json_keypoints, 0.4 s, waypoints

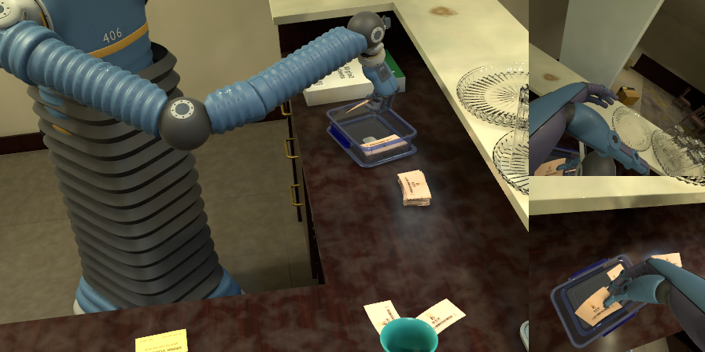R 622 390 899, -57 26 -78, 81 2 -58, 0, tips 15 36 144, 23 49 142, 6 48 141, -10 47 137. L 670 364 1257, 92 -18 -34, -14 -98 13, 116, tips 15 27 139, 23 -111 142, 6 -111 142, -11 -111 137. Camera 1545 -929 1755, -60 58 -55, 74 66 -11
{"right": {"points": [689.7, 359.7, 992.7, 613.6, 390.2, 904.6, 629.8, 390.6, 892.9], "thumb": [15.5, 35.5, 143.9], "index": [23.4, 49.0, 142.0], "middle": [6.2, 48.1, 141.5], "ring": [-9.8, 47.2, 137.3]}, "left": {"points": [559.4, 385.6, 1298.3, 660.6, 297.5, 1266.1, 679.6, 431.1, 1248.2], "thumb": [15.1, 26.8, 138.8], "index": [23.1, -110.9, 142.2], "middle": [6.0, -110.8, 142.1], "ring": [-10.6, -111.5, 137.5]}}

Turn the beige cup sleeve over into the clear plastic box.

{"right": {"points": [691.0, 365.2, 989.4, 613.5, 395.7, 902.4, 629.8, 395.6, 890.2], "thumb": [16.1, 47.9, 143.1], "index": [21.0, 40.0, 137.9], "middle": [5.8, 44.6, 140.0], "ring": [-10.1, 45.4, 136.4]}, "left": {"points": [559.3, 385.2, 1298.4, 660.5, 297.1, 1266.2, 679.5, 430.7, 1248.3]}}
